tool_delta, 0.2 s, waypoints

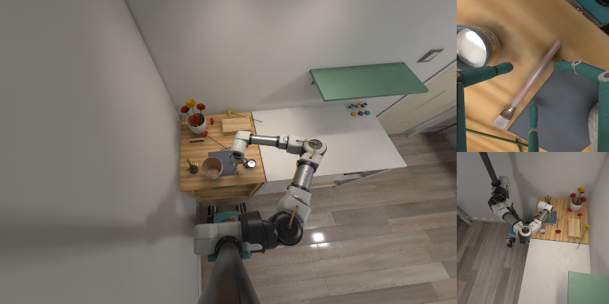R 63 1020 358, 5 100 1, -98 5 -18, 81, tips 0 -42 200, 37 22 200, -47 29 200. Base. Camera 1853, 0 91 42, 100 0 0

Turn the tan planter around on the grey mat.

R500507440499500492494t500500500i500500500m507494500 B500500500
